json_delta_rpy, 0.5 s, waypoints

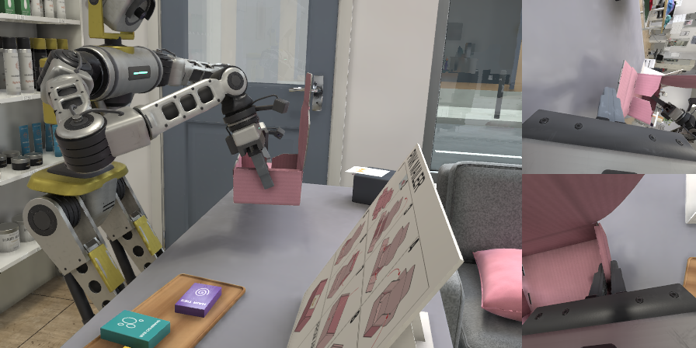R 501 -231 129, 40 5 -92, 19 -98 3, 8. L 429 122 75, 52 -68 -52, 12 -54 83, 0. Base. Camera 706 -1183 392, -22 94 -25, 97 23 3

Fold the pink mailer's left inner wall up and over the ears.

{"right": {"position": {"x": -0.2, "y": 0.5, "z": 0.3}, "rotation": {"roll": 0.2, "pitch": 0.0, "yaw": 0.0}, "grip": 0.04}, "left": {"position": {"x": 8.7, "y": -39.5, "z": 92.0}, "rotation": {"roll": 11.2, "pitch": 2.4, "yaw": 0.3}, "grip": 0.12}, "base": {"forward": 0.0, "left": 0.1, "turn_left": 0.0}}
